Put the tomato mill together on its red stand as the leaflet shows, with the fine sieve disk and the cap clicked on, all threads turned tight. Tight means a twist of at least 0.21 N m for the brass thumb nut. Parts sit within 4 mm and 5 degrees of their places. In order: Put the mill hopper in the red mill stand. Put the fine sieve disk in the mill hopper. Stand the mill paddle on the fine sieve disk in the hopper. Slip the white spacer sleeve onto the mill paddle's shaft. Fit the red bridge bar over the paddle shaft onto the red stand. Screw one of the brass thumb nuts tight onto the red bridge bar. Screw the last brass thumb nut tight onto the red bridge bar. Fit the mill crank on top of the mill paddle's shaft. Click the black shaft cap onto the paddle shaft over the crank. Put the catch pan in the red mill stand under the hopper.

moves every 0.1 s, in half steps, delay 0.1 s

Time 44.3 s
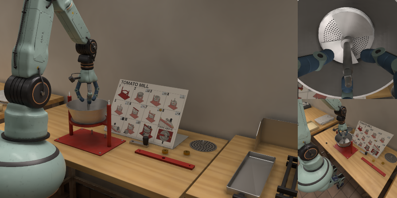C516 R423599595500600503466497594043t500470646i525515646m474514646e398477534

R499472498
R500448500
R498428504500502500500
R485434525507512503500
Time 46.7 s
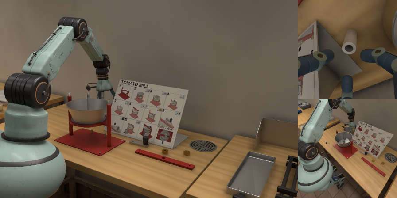C516 R436625654511599493517505598043t500470646i525515646m474514646e410516587

hold
hold
R499516498t500501500i498499499m503499499
R499534498t500508498i489494496m511494496
R499548498t500502500i497498499m504498499
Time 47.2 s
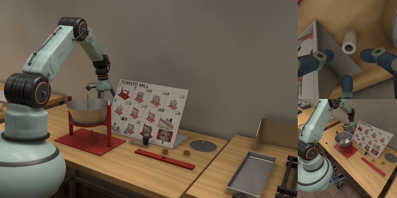C516 R436626654512599493517505598042t500470646i525514646m475514646e410516587

R499550498t500509497i488493496m512493496
R499544498t500501500i499499500m501499500
R500532500t500498502i505503503m495503503
R500518500m491505504
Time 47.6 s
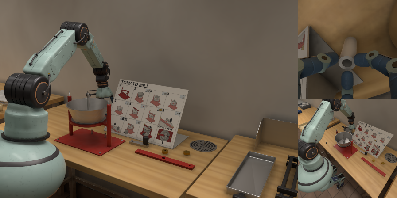C516 R436636653512599493517505598022t500478644i516509643m485509643e410521590

hold
Rm498502500
Rt500499500
Rt500506500i495497500m505497500
Rm504497500
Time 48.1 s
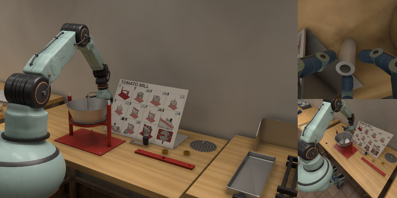C516 R436639653512599493517505598038t500473647i523513647m477514646e411523591

Rt500506500i495497500m504497500
Rt500506500i495497500m505497500
Rt500506500i495497500
Rt500506500i495497500m504498500
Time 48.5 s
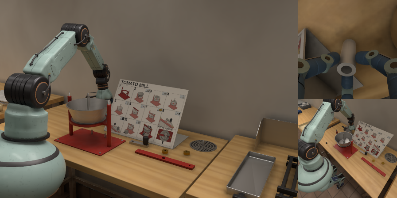C516 R436638653512599493517505598025t500481647i518510647m481511647e410523591

Rt500505498i494497497m505497498
Rt500512493i484491490m516491491
Rt500519489i476486483m525486484
Rt500521488i474485482m527484481
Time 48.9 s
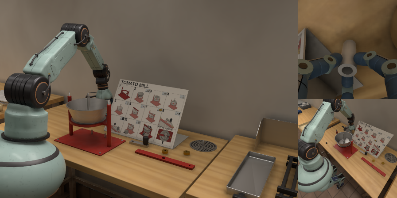C516 R436638653512599493517505598020t500484647i515509647m483510647e410523591

R500496500
R500484500499500498500i476486483
R500470500
R500456500
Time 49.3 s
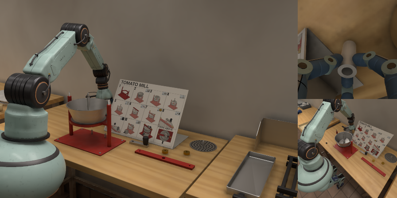C516 R436637653512599493517505598018t500484646i514508646m484509646e410522590

R499450498
R499458498
R499472498
R500486500
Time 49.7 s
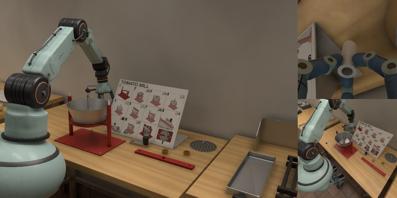C516 R436628653512599493517505598018t500484646i514508646m484509646e409517587

hold
hold
hold
R491482489
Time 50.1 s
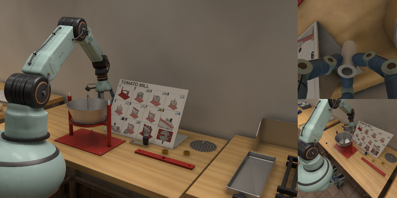C516 R436626653512599493517505598018t500484646i514508646m484509646e409516587

R481460476500498500500
R471436464502496499500i475487484
R464424456500494500500
R461416451500494500500
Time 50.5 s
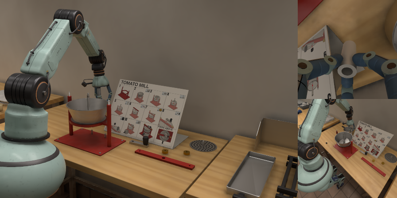C516 R431616647513599494515504599018t500484646i514508646m483509646e407508582

R460414449500494500500
R461412446501494502500
R463416445501494502500
R469418440501492502500
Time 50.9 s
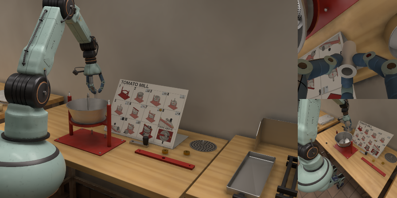C516 R423597636513599496510503599018t500484646i514509646m483509646e401493567

R473422432503492501500
R489436420505490501500
R504450409507486500500
R511456402504476500500
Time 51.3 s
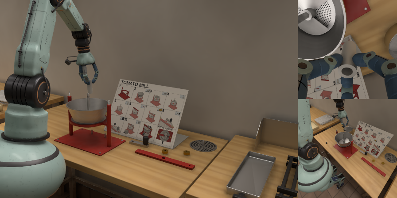C516 R419582621513599501503499600018t500485646i514509646m483509646e397481547

R514458403500468500500
R516460409494460501500
R512462418491458501500
R508480444493468500500
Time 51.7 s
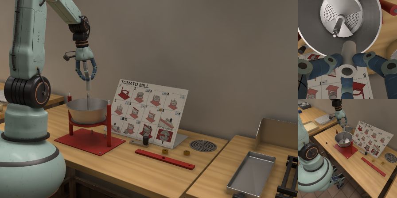C516 R421573601512599504477499597018t500485646i514509646m483509646e393474524

R505500469495480499500
R503506489
hold
hold
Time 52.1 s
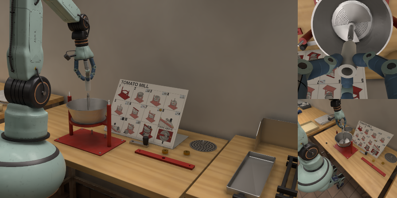C516 R422572594512599503465501594018t500485646i514509646m483509646e391473516

R500500500
hold
Rt499520489i476488485m527485482
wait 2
R501512502
R501524502498500501500
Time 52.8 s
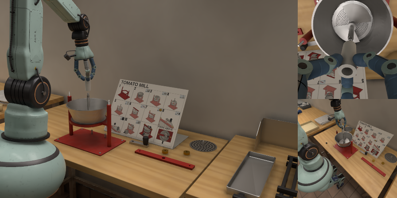C516 R422572594512599503465502594018t500485646i514509646m483509646e391473517

R501532502
R501536502
R500528500
R500518500
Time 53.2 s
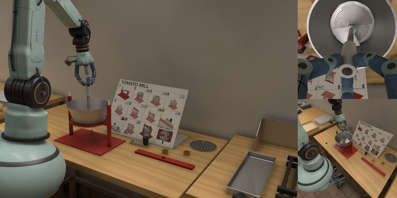C516 R422580595511599502465502594018t500485646i514509646m483509646e392474520

R500512500
R500514500
R500522500
R500534500
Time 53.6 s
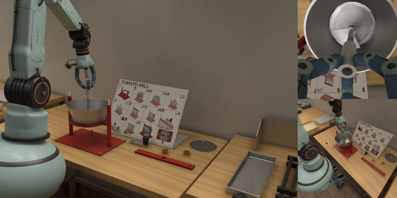C516 R422583595511599502465502594018t500485646i514509646m483509646e393474522

R500544500
R500546500
R500548500
R500546500
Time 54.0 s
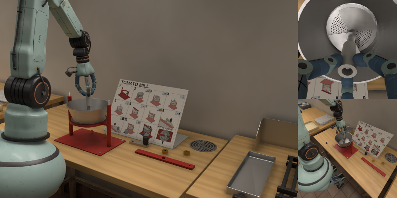C516 R422592594511599502465502594018t500485646i514509646m483509646e394475527

R500542500
R499536498
R500526500
R500516500
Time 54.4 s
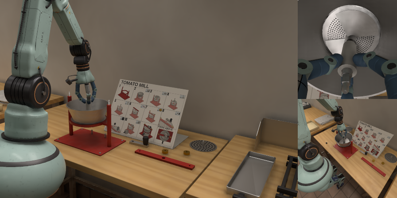C516 R422601594511599502465502594018t500485646i514509646m483509646e397476534

hold
hold
R501502497t499519489m527485481
R501500497t499519489
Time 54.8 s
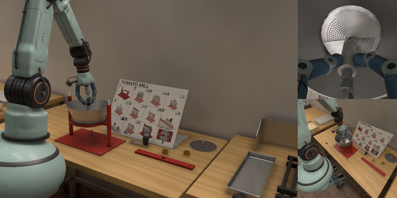C516 R422602594511599502465502594018t500485646i514509646m483509646e397477535

R501500497t499519489
R501502497t499519489
Rt499519489
Rt499519489
Rt499519489
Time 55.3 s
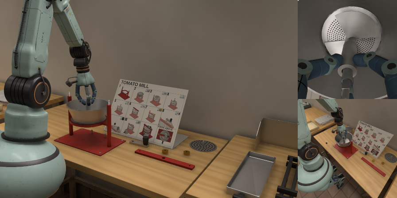C516 R422602594511599502465502594018t500485646i514509646m484509646e397477535

Rt499519489
Rt499515492i482490490m521488487
Rt500505498i493497498m508496497
R500500500t500499500i501500500m499500500
Rt500497500i503501500m498501500
Rt500495500i504502500m496502500
Rt500482500i515509500m486509500
Rt500476500i520511500m480512500
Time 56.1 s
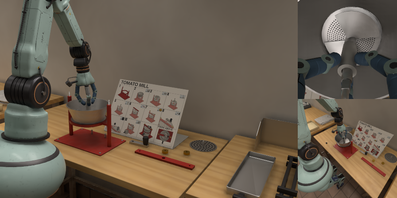C516 R422602594511599502465502594027t500480646i518511646m480511646e397477535

Rt500481500i516509500m486509500
Rt500491500m493504500
hold
hold
